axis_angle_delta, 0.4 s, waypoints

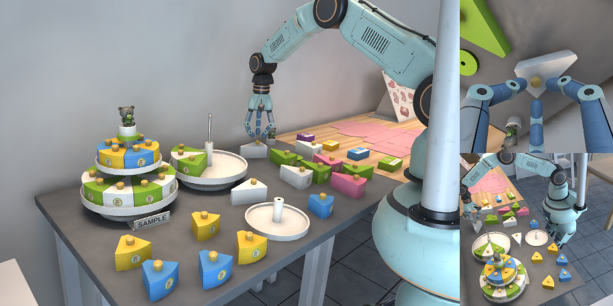R 597 -105 89, -1 0 -100, 97 25 -1, 30, tips 0 -23 146, 20 12 146, -20 12 146. Base. Camera -232 819 455, 68 -65 -34, -67 -74 5

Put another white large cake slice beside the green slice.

position: 0.1 -0.1 -2.2; gripper: 2.0; thumb: 0.0 0.5 0.0; index: -0.6 -0.4 0.0; middle: 0.7 -0.4 0.0
base: 0.0 -0.1 0.0
